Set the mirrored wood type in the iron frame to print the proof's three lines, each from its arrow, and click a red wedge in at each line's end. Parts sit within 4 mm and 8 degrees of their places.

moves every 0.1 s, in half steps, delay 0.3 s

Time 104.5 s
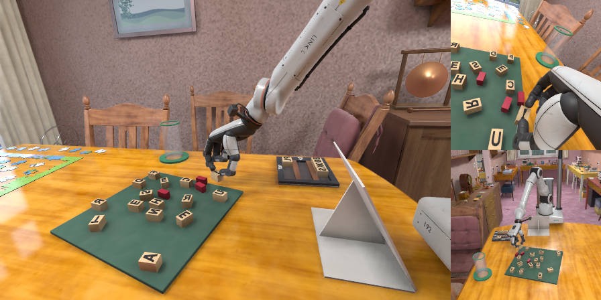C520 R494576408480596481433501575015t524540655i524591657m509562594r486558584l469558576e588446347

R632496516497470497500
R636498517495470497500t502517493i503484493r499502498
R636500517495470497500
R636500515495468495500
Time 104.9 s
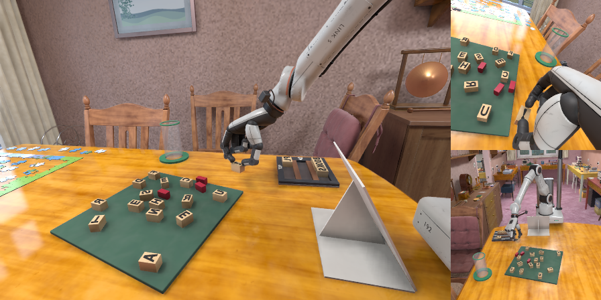C520 R515573411484596477423502564016t524540655i525591657m509563591r486559581l469559574e600442348

R634500515495468495500
R634502515495470495500m500501499r500501499l500500499
R632504516497470495500
R624508515497470495500
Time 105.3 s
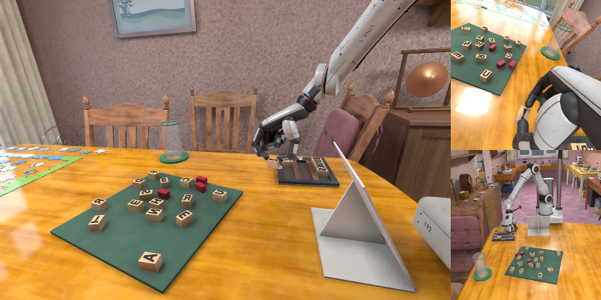C520 R544573414491596473411505545016t525540655i525591657m509563590r485561580l469559573e609441352

R606520512497474495500
R582532511497480495500
R550542506497488495500
R524546502499494496500
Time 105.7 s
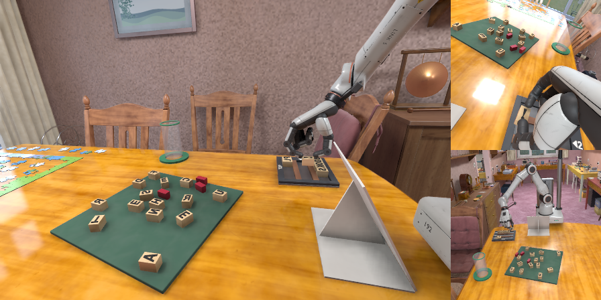C520 R574575418500596471403507523016t525540655i525591657m509564589r486561580l468559572e617444358

R508538500500496498500
R502524500
R500510498
R499502498
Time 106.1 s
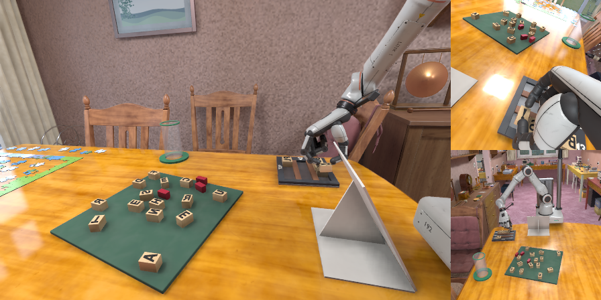C520 R581583419503595469402509518016t525540655i525591657m509564589r486561580l468559572e618448365

hold
hold
hold
R500498498
